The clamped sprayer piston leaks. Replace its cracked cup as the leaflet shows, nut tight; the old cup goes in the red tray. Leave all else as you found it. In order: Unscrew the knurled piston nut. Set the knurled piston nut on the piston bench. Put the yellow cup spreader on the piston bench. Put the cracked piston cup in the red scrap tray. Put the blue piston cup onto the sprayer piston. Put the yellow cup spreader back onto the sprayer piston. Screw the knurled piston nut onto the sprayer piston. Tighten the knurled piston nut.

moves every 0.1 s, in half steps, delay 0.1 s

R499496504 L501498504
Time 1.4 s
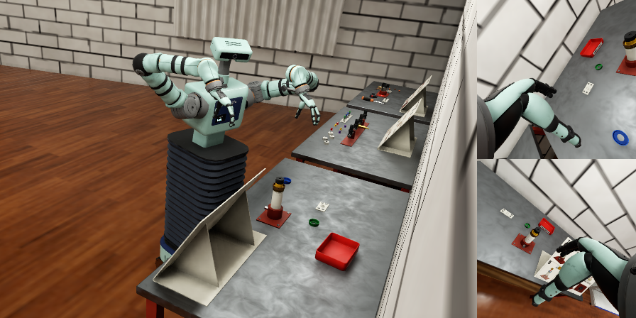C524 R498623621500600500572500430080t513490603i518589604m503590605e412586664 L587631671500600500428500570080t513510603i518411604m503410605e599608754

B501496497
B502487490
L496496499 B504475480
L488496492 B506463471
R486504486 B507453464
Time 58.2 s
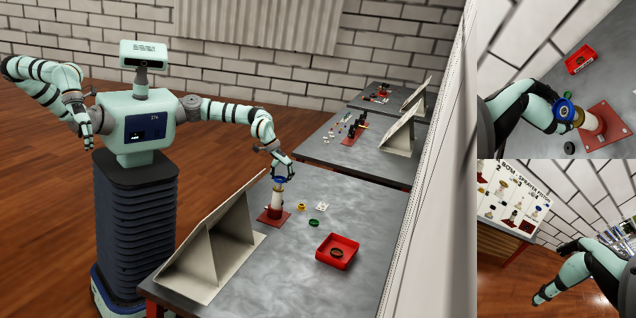C524 R394623539500600500558500419080t513490603i518589604m503590605e317587596 L558668595500600500404500529039t513490604i517438605m504439605e534634677

L499496504
L499498504
L498510502
L498524502
L499528504
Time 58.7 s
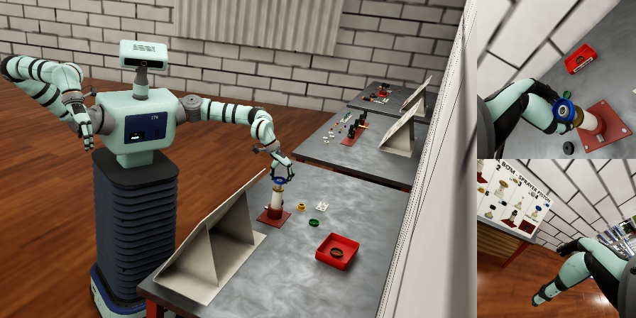C524 R395623539500600500558500419080t513490603i518589604m503590605e317587596 L558669595500600500404500529039t513490604i517438605m504439605e534635677

L498526502
L500516502
hold
hold
hold
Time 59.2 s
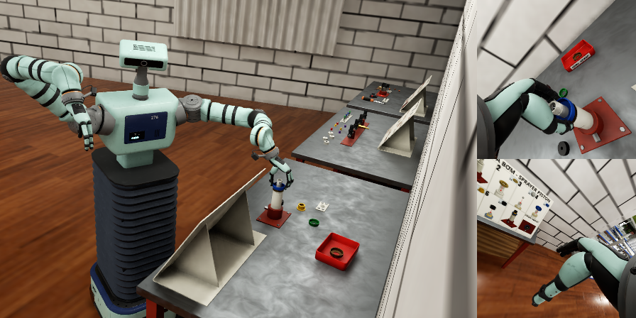C524 R394623539500600500558500419080t513490603i518589604m503590605e317587596 L558675595500600500404500529040t513491605i518437606m504438606e534638678

Lt499487499i500509499m500505499
Lt500495500i500503500m500502500
Lt500501500i500499500m500499500
L499494504t500501500i500499500m500499500
L499470504t500502500i500498500m500498500
L500440502t500502500i500498500m500498500
L505420507500504500500t500505500i500493500m500493500
L514414514500510500500i500492500m500491500
L539430530500512500500t499502500
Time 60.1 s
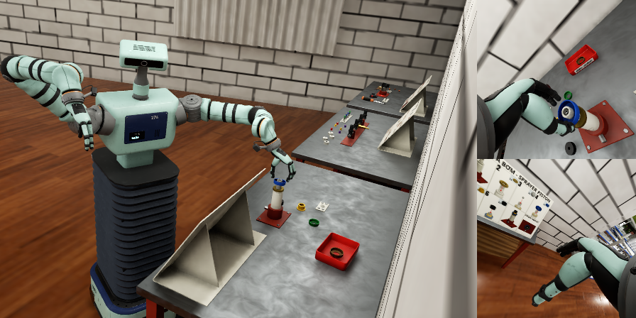C524 R395623539500600500558500419080t513490603i518589604m503590605e317587596 L559662596500600500405500531049t513494605i518432606m504433606e534631678

L563456546500512500500t499499500
L572500553500512500500
L569538549500512500500
L560564541500510500500t500499500
L546580533500510500500
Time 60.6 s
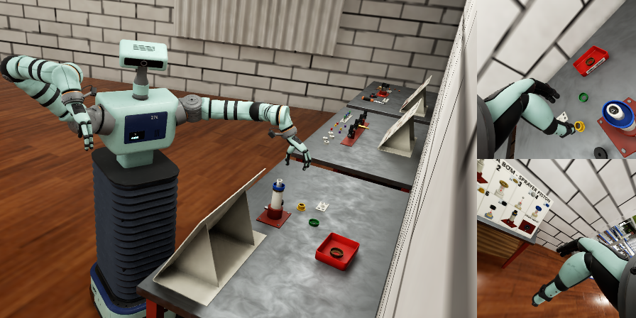C524 R395623539500600500558500419080t513490603i518589604m503590605e317587596 L576661608500600500409499542055t513495605i518427606m504427606e536634690

L535588529500510498500
L530590523498510498500
L528592522498510500500
L524588520500508500500
L519568515500506498500
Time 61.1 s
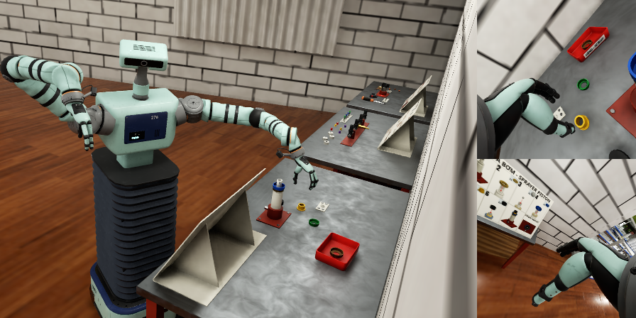C524 R395623539500600500558500419080t513490603i518589604m503590605e317587596 L585684615499600500414500550054t513494605i518427606m504427606e536642695

L512544510500504498500
L503520508500502500500
hold
hold
hold
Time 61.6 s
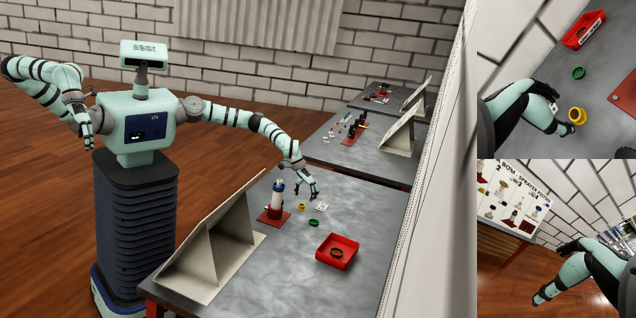C524 R395623539500600500558500419080t513490603i518589604m503590605e317587596 L588695617500600500415500553054t513494605i518427606m504427606e535647697

L500496500
hold
hold
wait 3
L496496501
hold
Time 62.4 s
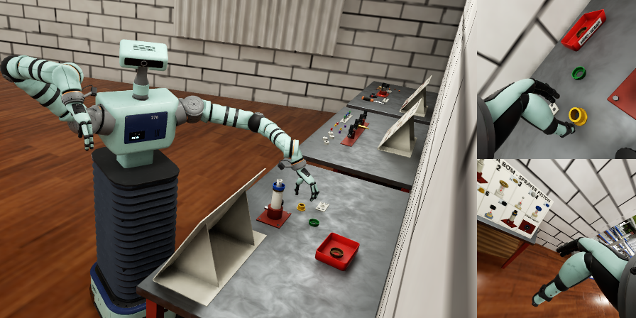C524 R395623539500600500558500419080t513490603i518589604m503590605e317587596 L588695617500600500415500553054t513494605i518427606m504427606e535647696

hold
L496508499t500498500i500501500m500503500
L491520495t500495500i500504500m500505500
L491530497
L496536499t500496500i500504500m500505500
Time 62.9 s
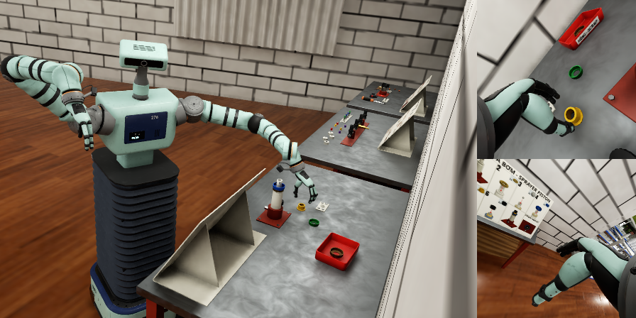C524 R395623539500600500558500419080t513490603i518589604m503590605e317587596 L587699616500600500415500553049t513492605i518429606m504431606e535649696

L498532500t500496500i500504500m500505500
L498522500t500496500i500505500m500506500
L498510500t500496500i500505500m500506500
Lt500496500i500505500m500506500
Lt500496500i500506500m500506500
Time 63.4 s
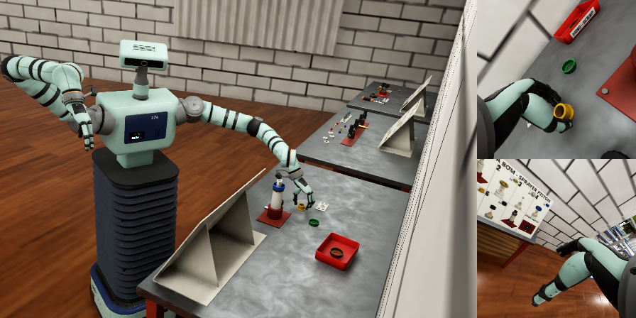C524 R395623539500600500558500419080t513490603i518589604m503590605e317587596 L587706616500600500415500553036t513486605i518436606m504439606e535652695

Lt500496500i500506500m500506500
L498496502t500495500i500506500m500506500
Lt500495500i500507500m500506500
Lt499500500i500507500m500501500
Li500507500
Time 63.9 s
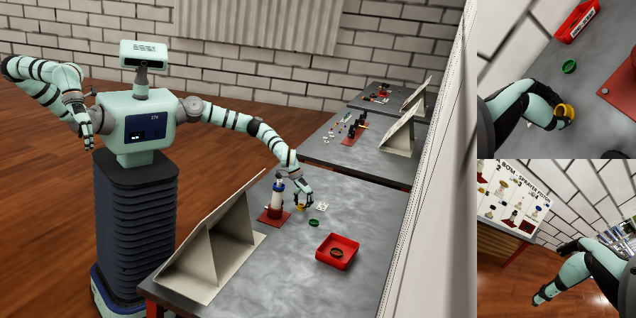C524 R395623539500600500558500419080t513490603i518589604m503590605e317587596 L587706616500600500415500553024t513482605i518446606m504445606e535652695

L498494502t500495499i500503499m500504498
L498478502t501487498i500504498m500505498
L496456501500502500500t502486497i500504498m500505498
L489430496500510500500t501486497i499506498
L482410491500516500500t501486497i499507498m500506498
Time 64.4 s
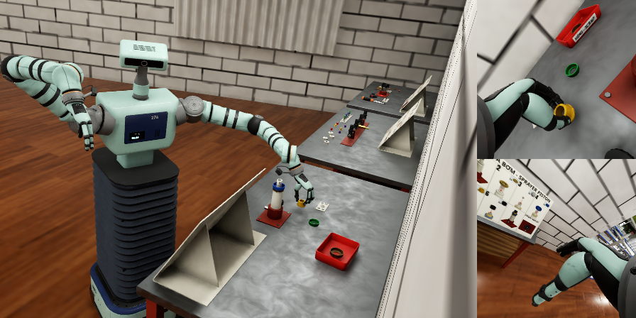C524 R395623539500600500558500419080t513490603i518589604m503590605e317587596 L586699616500600500416500555022t513481605i518447605m503446606e535650696

L473402484500520500500i499508497
L466398477500524500500t501485496i500510497m501507498
L462398476500524500500t501483496e502458489
L459400474500524500500t501482495i499510497m501507497
L450406470500524502500m500508497
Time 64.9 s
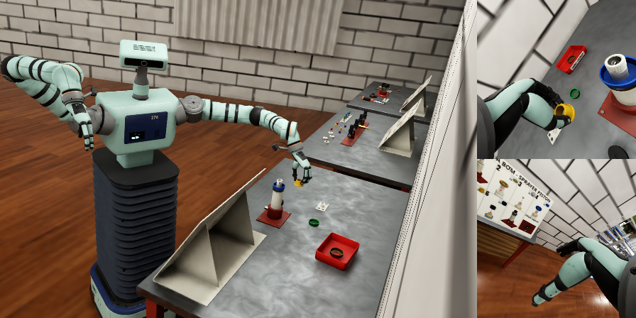C524 R395623539500600500558500419080t513490603i518589604m503590605e317587596 L577670609501600500431500572021t513481605i518447605m504446606e536637695

L441414463500526502500
L432432457500526500500t500487497i500507498m500506498
L425450454498526500500
L437470460498520502500
L457488473500512500500t500486496i499509497m501507497
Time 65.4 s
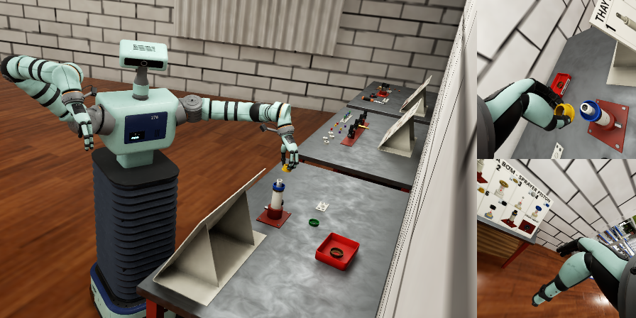C524 R395623539500600500558500419080t513490603i518589604m503590605e317587596 L560654597500600500450500586021t513481605i518447606m503446606e536632687

L478496488500506500500t500487497i499508497
L492496499
Li499507498m500506498
L498498502
hold
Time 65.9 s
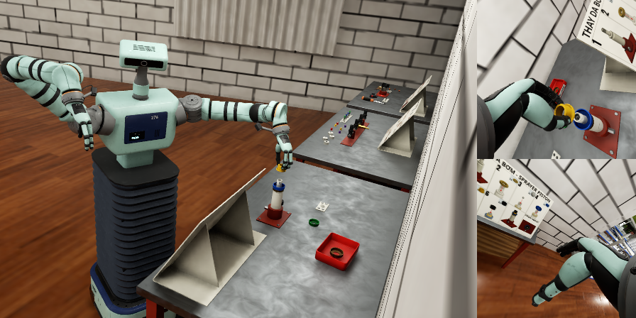C524 R395623539500600500558500419080t513490603i518589604m503590605e317587596 L557654595500600500452500588022t513481605i518447605m503446606e536633685

hold
L498514500
L498532500
L500538500
L500538500
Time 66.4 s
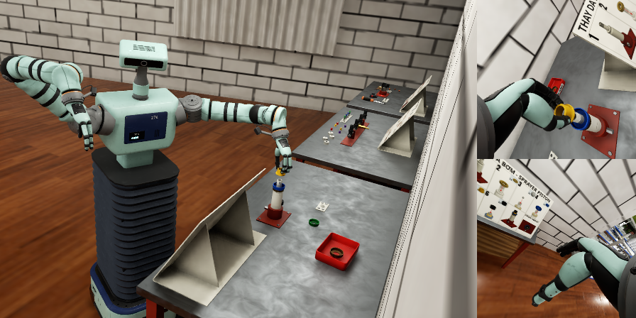C524 R395623539500600500558500419080t513490603i518589604m503590605e317587596 L557660595500600500452500588022t513481605i517447605m503446606e536635686

L498530502
L498520502
L498510502
hold
hold
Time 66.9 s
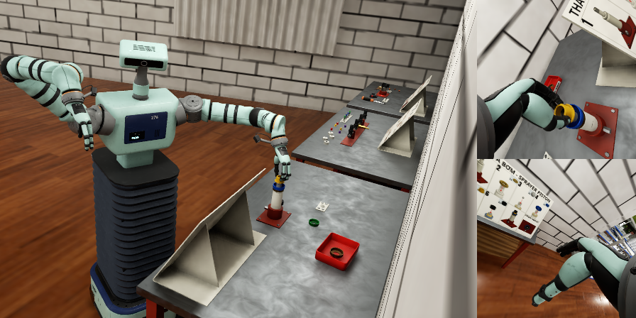C524 R395623539500600500558500419080t513490603i518589604m503590605e317587596 L557666595500600500452500588022t513481605i517447605m503446606e536638687

L498508502
L498522502
L498526500
L498524502
L498512502
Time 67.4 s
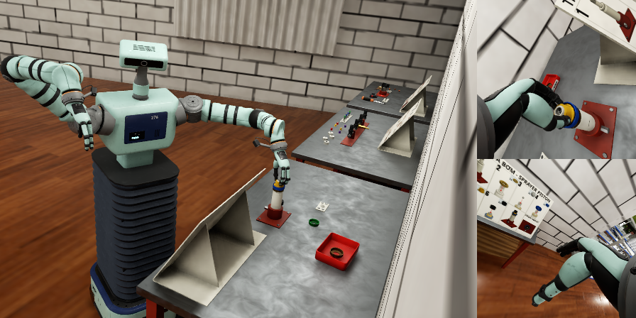C524 R395623539500600500558500419080t513490603i518589604m503590605e317587596 L557671594500600500452500588022t513481605i517447605m503446606e536640687

hold
Lt499486497
Lt499487497
hold
hold
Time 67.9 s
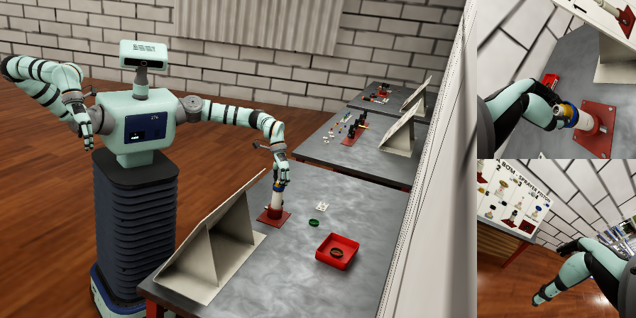C524 R394623539500600500558500419080t513490603i518589604m503590605e317587596 L557672595500600500452500588022t513481605i517447605m503446606e536641687

L500500502
hold
Lt500486497
Lt500484496i500509497m501507497
Lt500483496i500510497m501508497
Lt500482496
Lt500491499i499505499m500504499
Lt500500499i499500500m499500500
Lt500501500i499499500m500499500
Lt500501500i500498500m500498500
L500488502t500501500i500497500m500497500
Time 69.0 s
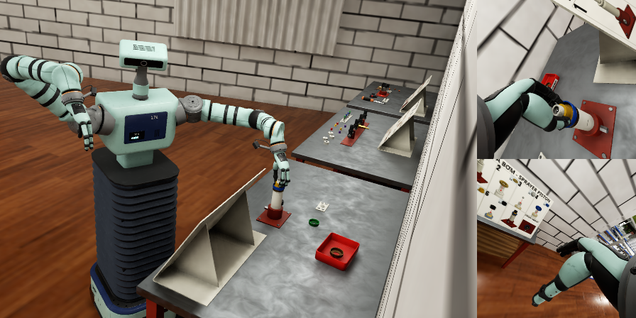C524 R394623539500600500558500419080t513490603i518589604m503590605e317587596 L557672594500600500452500588024t513483605i517446606m503445606e536641687

L498466502t500502500i500497500m500497500
L499442506500498500500t500507500i500489500m500490500
L502424514500496500500t500512500i500485500m500485500
L506426534500494500500t500513500i500484500m500485500
L515448562500492500500t500507499m500490499
